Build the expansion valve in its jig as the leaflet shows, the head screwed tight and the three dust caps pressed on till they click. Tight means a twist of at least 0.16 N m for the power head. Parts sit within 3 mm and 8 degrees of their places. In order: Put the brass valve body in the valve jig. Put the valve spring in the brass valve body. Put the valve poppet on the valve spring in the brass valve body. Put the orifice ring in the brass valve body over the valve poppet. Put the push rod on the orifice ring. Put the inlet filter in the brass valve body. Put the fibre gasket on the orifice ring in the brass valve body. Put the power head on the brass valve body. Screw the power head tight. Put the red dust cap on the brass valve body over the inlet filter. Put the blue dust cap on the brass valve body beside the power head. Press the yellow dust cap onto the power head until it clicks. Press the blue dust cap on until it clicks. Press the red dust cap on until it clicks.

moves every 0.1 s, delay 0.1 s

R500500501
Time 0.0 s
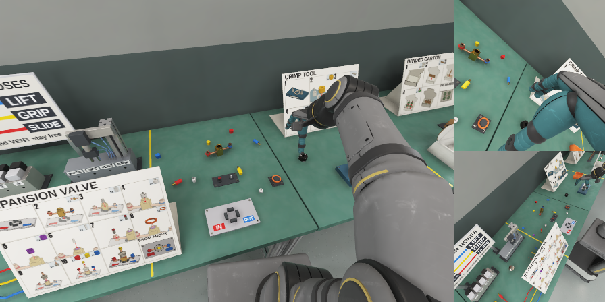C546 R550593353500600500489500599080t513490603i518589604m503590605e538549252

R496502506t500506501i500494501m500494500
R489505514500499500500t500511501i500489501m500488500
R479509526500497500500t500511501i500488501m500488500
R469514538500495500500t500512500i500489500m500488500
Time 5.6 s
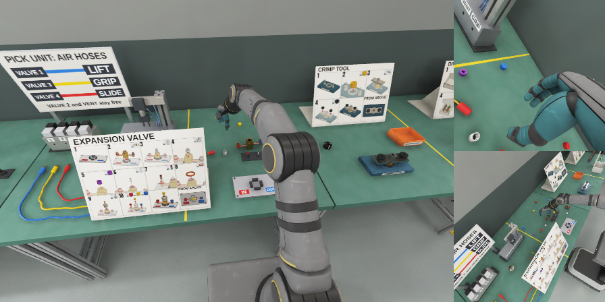C546 R499628412500600500456500590043t513511604i518567605m503567605e533570314

hold
hold
hold
R511502503500502500500
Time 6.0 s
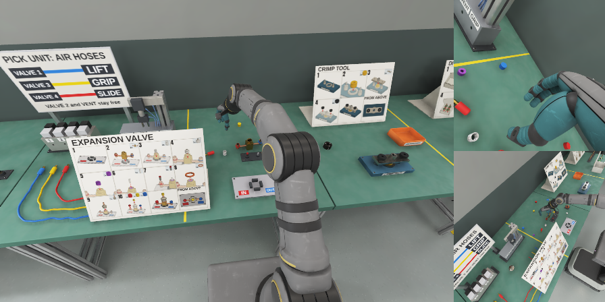C546 R499628412500600500455500590043t513511604i518567605m503567605e533570314

R523504505500504500500
R541509509500507500500
R555513512500509500500
R564517515500511500500
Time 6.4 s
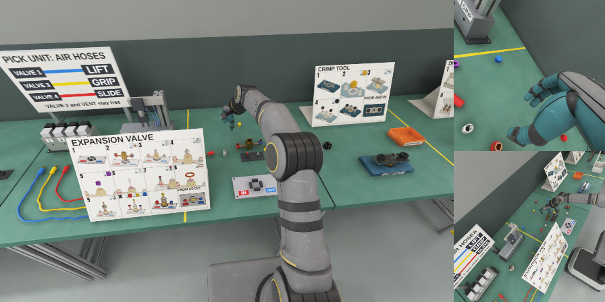C546 R508630414500600500461500592043t513511604i518567605m503567605e536570315

R567522515500512500500
R563530514500512500500
R556536512500511500500
R541538509500509500500
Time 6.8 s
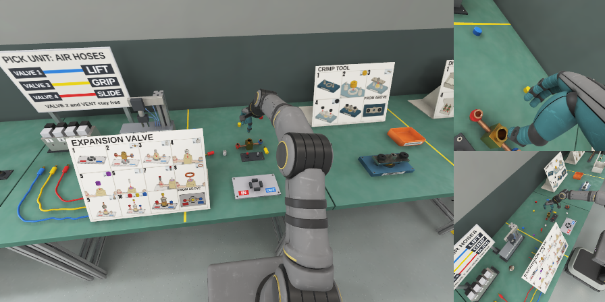C546 R528638418500600500472500596043t513511604i518567605m503567605e542573318

R526533506500506500500
R512523503
hold
R502505500
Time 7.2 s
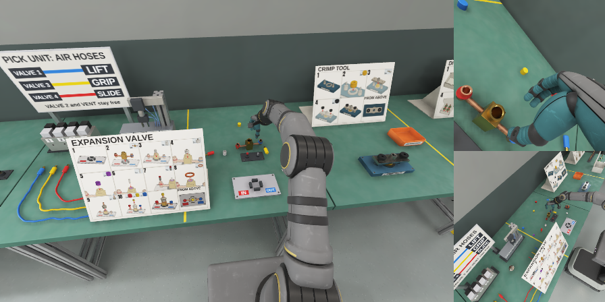C546 R534647420500600500477500597043t513511604i518567605m503567605e544577320

hold
hold
hold
R492500498
R485502496
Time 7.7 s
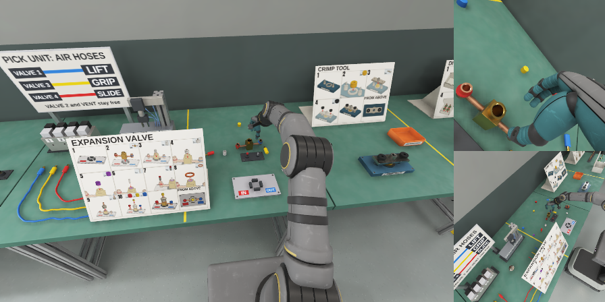C546 R534647420500600500477500597043t513511604i518567605m503567605e544577320

R482511495500499500500
R485521495
R491529497501499500500
R495533498
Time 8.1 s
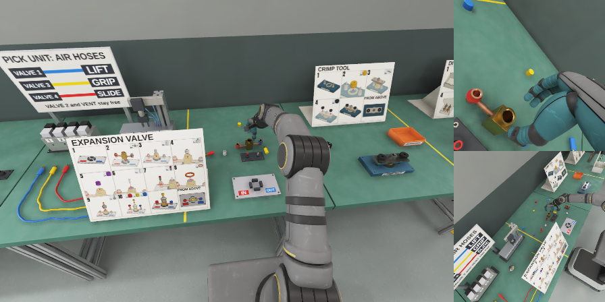C546 R530650419500600500477500597043t513511604i518567605m503567605e542577320

R499530500
R500523500
R500515500
hold
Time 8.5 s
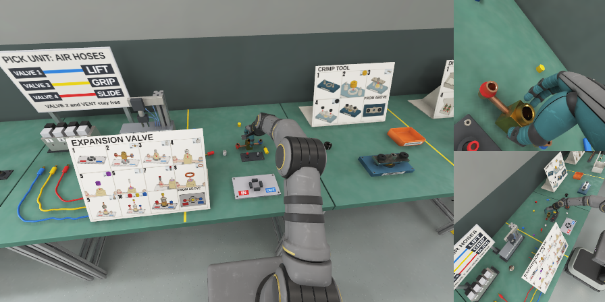C546 R529660418500600501476500597043t513511604i518567605m503567605e542580322

hold
Rt500503500i500497500m500498500
Rt500505500i500495500m500496500
Ri500495500m500496500
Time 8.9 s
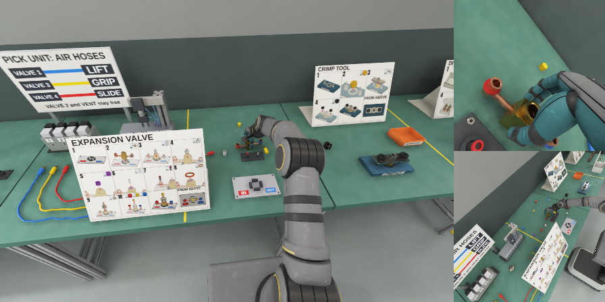C546 R528661418500600501476499597042t513512604i518567605m503567605e542581323

Rt500505500i500495500m500496500
Ri500495500m500496500
Rt500503500i500495500m500496500
Rt500503500i500495500m500496500
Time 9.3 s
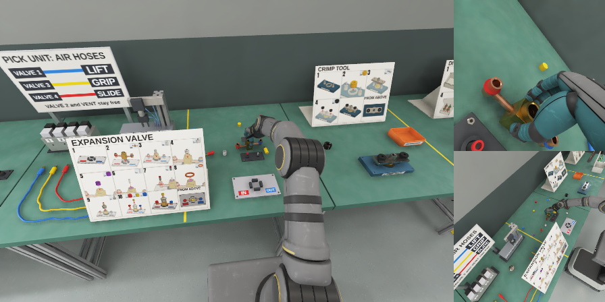C546 R528661418500600501476499597031t513517604i518560605m504562605e542581323

Rt499503500i500499500m500496500
Rt499499500m500496500
Rt500504499i500496499m500499500
Rt501514497i500489497m500497499
Rt502523493i499484495m500494497
Rt502524493i499484495m500493497
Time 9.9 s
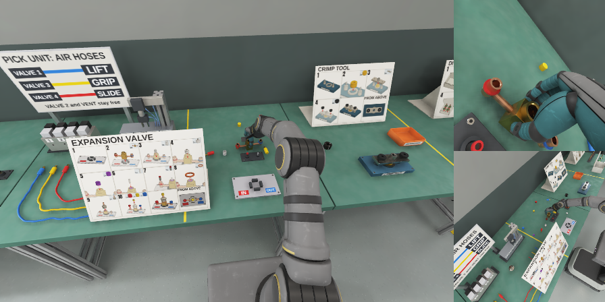C546 R528661418500600501476499597025t513519604i518557605m503558605e542581323

Ri499483495m500492498
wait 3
R501489500
R501479497
R502467484500501500500
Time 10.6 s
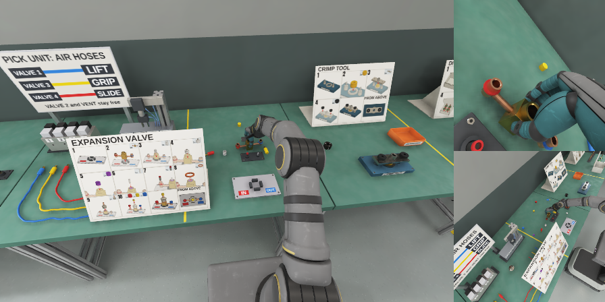C546 R528660418500600500476500597024t513519604i517556605m503557605e542581322

R503462468500503500500
R505465451500504500500
R506473440500505500500
R507483433499504500500
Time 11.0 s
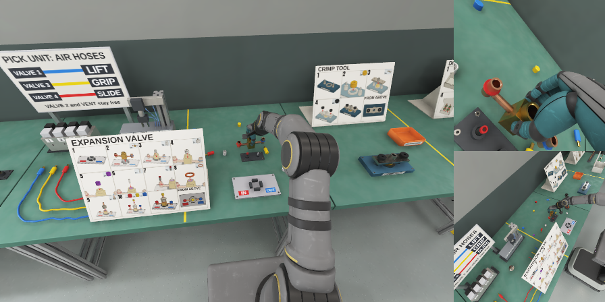C546 R529650409500600501479499598024t513519604i517556605m503557605e542570315

R507490430499504500500
R507496428499504500500
R507501428499505500500
R507506430499505500500
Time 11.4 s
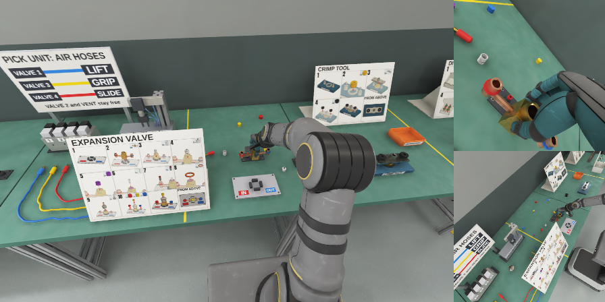C546 R531647385500600501484499599024t513519604i517556605m503557605e543555296

R507511434499505500500
R506515448
R505517463
R503513479
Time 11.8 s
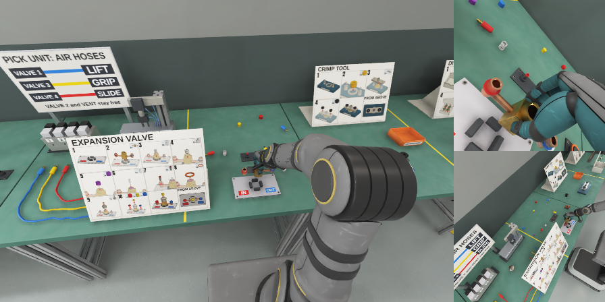C546 R533651368500600501488499599024t513519604i517556605m503557605e544550286

R502508490
hold
hold
hold
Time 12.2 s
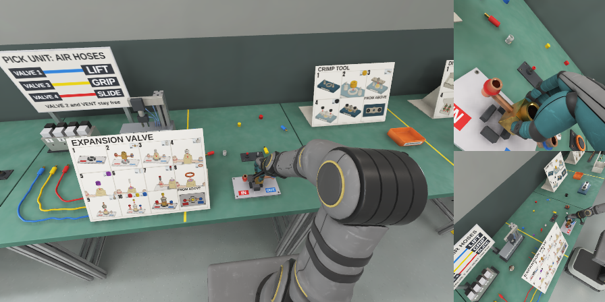C546 R534653365500600500488500599024t513519604i517556605m503557605e545550285

hold
R497501497
R493503494
R493504494
R495504496
R498505499
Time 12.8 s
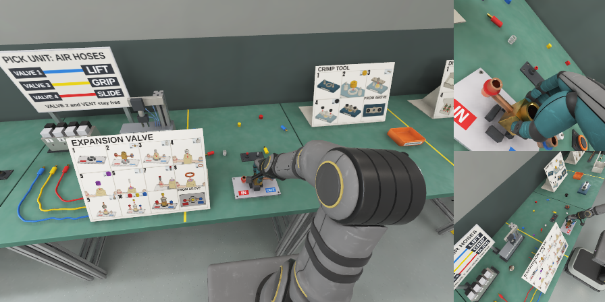C546 R532654364500600500488500599024t513519604i517556605m503557605e544550285

R499506500
R500507500
R500507500
R501508500
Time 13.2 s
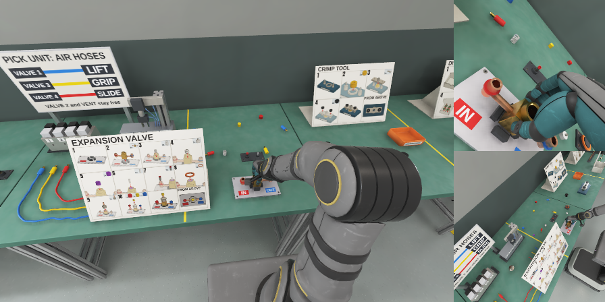C546 R531657364500600500488500599024t513519604i517556605m503557605e544551287

R501507500
R501505500
hold
hold
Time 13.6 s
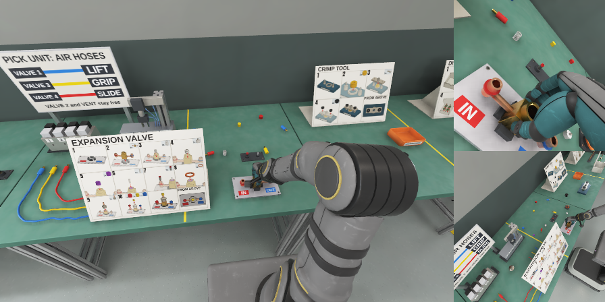C546 R532659364500600500488500599024t513519604i517556605m503557605e545552289

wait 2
R500500500t502519495i500488497m500495498
Rt501506499i500496499m500498499
Rt500499500i500501500m500501500
Rt500499500m500501500
Rt500498500i500502500m500502500
Rt500498500i500502500m500502500
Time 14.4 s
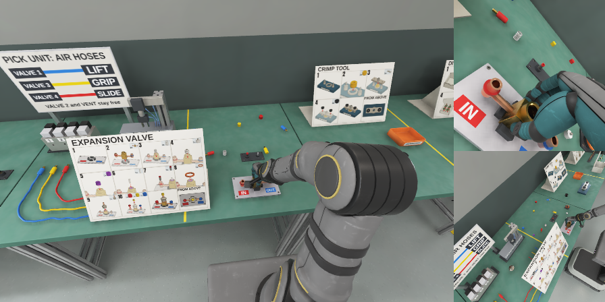C546 R531659364500600500488500599029t513517605i518559606m503559605e545552289

Rt500495500i500506500m500505500
R501500501t500493500i500509500m500508500
Rt500495500
hold
hold
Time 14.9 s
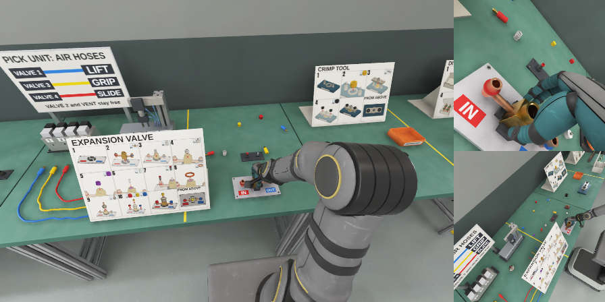C546 R532659364500600500488500599042t513511605i518567606m503566605e545552289

hold
R500498500
R500489500
R500479500
R500471500
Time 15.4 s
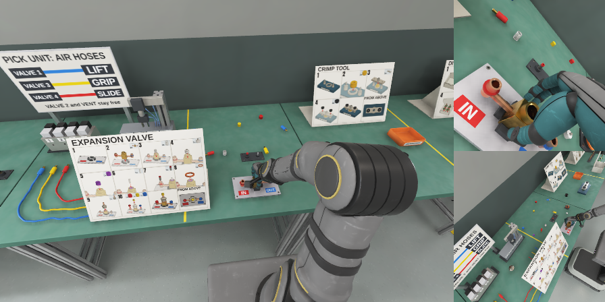C546 R532658364500600500488500599044t512511605i518568606m503567605e544551287

R500470500
R500478500
R501487501
hold
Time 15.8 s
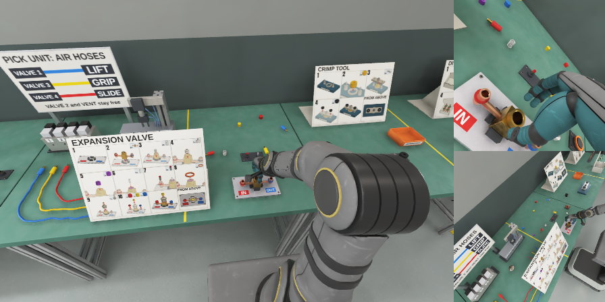C546 R531650364500600500488500599044t512511605i518568606m503567605e542549281

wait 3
R500500500
hold
Rt500498500i499503500m500496498
Rt500492501i498510501m501482490
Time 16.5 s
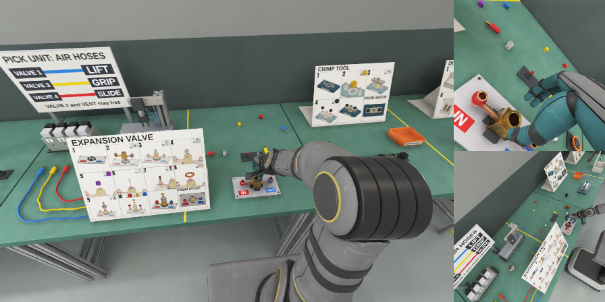C546 R531649364500600500488500599044t512511605i518568606m503567605e541549281

Rt500484500i496516499m501472474
Rt500482499i496516498m502476467
Rt500487498i497511498m501487472
hold
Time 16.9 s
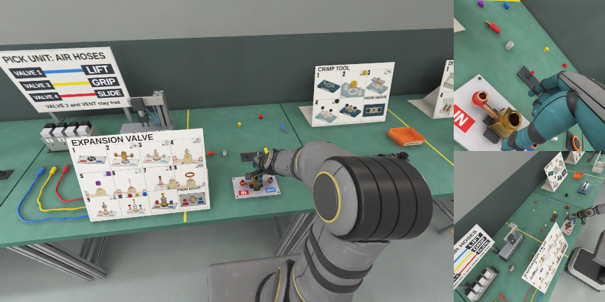C546 R531649364500600500488500599056t512493604i514586605m504538575e541549281

Rm500498494
Rm500500496
R500499501t500503501i500497501m500501496
R497498506500497499500t500508501i500492501
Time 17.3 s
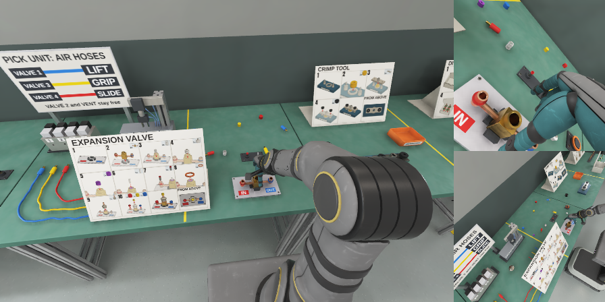C546 R531649364500600500488500599059t512490603i513587604m505536565e541549281

R493497513500492499500t500511501i500488501
R488497520500485498500t500512500i500490499
R484498526501480497500t500511500i500495499
R482499530501476497500t500511500i500494499
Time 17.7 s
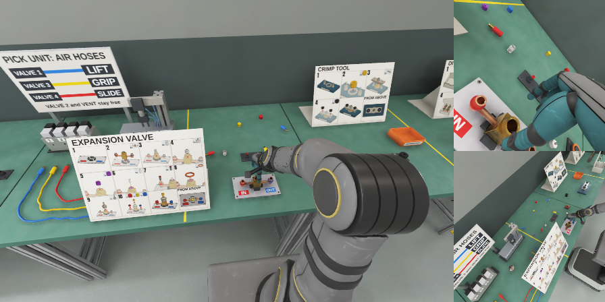C546 R529648368502600500479500598040t512503605i513573606m505537562e543550285

R481500531502474497500t500512500i500489500
R481501532502473497500t500511500i500489500
R481501532502472497500t500510500i500489500
R480502532502472497500t500504500i500494500
